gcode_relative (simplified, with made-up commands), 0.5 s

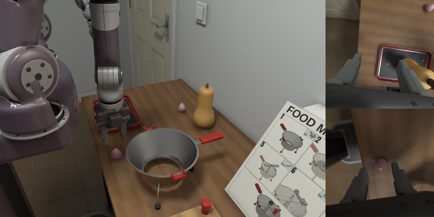R 236 -40 84, -2 10 -99, 100 5 -1, 47. L 336 347 231, 34 -3 -94, -9 -100 0, 70. Base. Camera 138 -673 574, 33 78 -52, 92 -39 0

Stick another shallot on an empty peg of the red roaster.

T1 G91 G1 X-0.8 Y2.1 Z-23.9
